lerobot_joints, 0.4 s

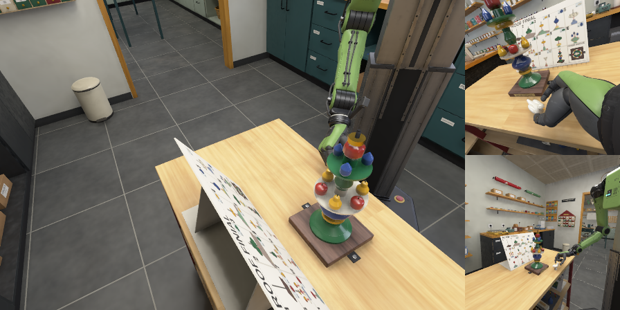R joints -24 7 83 1 70, 371 -184 826, 55 53 -64, 69 -72 0, 19, tips 15 23 124, 15 71 125, 7 44 74, -10 40 66. Torso joints 890. Camera 975 -286 1403, -68 -28 -67, -31 95 -8
{"j1.pos": -24.2, "j2.pos": 6.8, "j3.pos": 82.5, "j4.pos": 0.8, "j5.pos": 70.2, "grip.pos": 20, "thumb_x.pos": 15.2, "thumb_y.pos": 23.0, "thumb_z.pos": 124.1, "index_x.pos": 14.8, "index_y.pos": 70.6, "index_z.pos": 125.2, "middle_x.pos": 6.5, "middle_y.pos": 43.5, "middle_z.pos": 74.1, "ring_x.pos": -10.0, "ring_y.pos": 40.2, "ring_z.pos": 66.0, "t1.pos": 890.1}

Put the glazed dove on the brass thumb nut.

{"j1.pos": -24.2, "j2.pos": 7.0, "j3.pos": 82.5, "j4.pos": 0.8, "j5.pos": 70.4, "grip.pos": 13, "thumb_x.pos": 15.2, "thumb_y.pos": 28.0, "thumb_z.pos": 124.2, "index_x.pos": 14.8, "index_y.pos": 65.6, "index_z.pos": 125.2, "middle_x.pos": 5.7, "middle_y.pos": 43.6, "middle_z.pos": 73.8, "ring_x.pos": -10.0, "ring_y.pos": 39.5, "ring_z.pos": 66.1, "t1.pos": 890.1}
